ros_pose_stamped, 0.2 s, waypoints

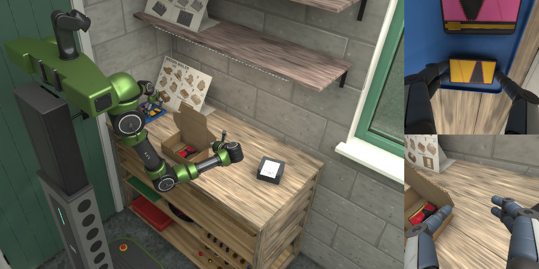R 623 -250 1027, 72 46 -53, 54 -84 0, 72, tips 0 -46 146, 12 44 147, -12 44 147. L 712 396 884, 0 7 -100, 100 1 0, 83, tips 0 52 146, 12 -49 147, -12 -48 146. Camera -544 -1165 2274, 58 53 -62, 67 -74 0
right_pose: {position: {x: 0.6233, y: -0.2501, z: 1.0274}, orientation: {x: -0.839, y: -0.244, z: -0.467, w: 0.136}}
right_gripper: {position: 0.0722}
right_thumb: {thumb_x: 0.0000, thumb_y: -0.0457, thumb_z: 0.1458}
right_index: {index_x: 0.0115, index_y: 0.0436, index_z: 0.1466}
right_middle: {middle_x: -0.0115, middle_y: 0.0436, middle_z: 0.1467}
left_pose: {position: {x: 0.7123, y: 0.3960, z: 0.8843}, orientation: {x: -0.704, y: -0.709, z: -0.025, w: 0.023}}
left_gripper: {position: 0.0834}
left_thumb: {thumb_x: 0.0000, thumb_y: 0.0517, thumb_z: 0.1455}
left_index: {index_x: 0.0115, index_y: -0.0491, index_z: 0.1468}
left_middle: {middle_x: -0.0115, middle_y: -0.0484, middle_z: 0.1465}

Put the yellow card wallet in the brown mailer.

right_pose: {position: {x: 0.6231, y: -0.2507, z: 1.0276}, orientation: {x: -0.842, y: -0.240, z: -0.463, w: 0.137}}
right_thumb: {thumb_x: 0.0000, thumb_y: -0.0446, thumb_z: 0.1458}
right_middle: {middle_x: -0.0115, middle_y: 0.0440, middle_z: 0.1467}
left_pose: {position: {x: 0.7123, y: 0.3958, z: 0.9143}, orientation: {x: -0.701, y: -0.713, z: -0.028, w: 0.023}}
left_gripper: {position: 0.0681}
left_thumb: {thumb_x: 0.0000, thumb_y: 0.0434, thumb_z: 0.1459}
left_index: {index_x: 0.0115, index_y: -0.0435, index_z: 0.1468}
left_middle: {middle_x: -0.0115, middle_y: -0.0416, middle_z: 0.1468}
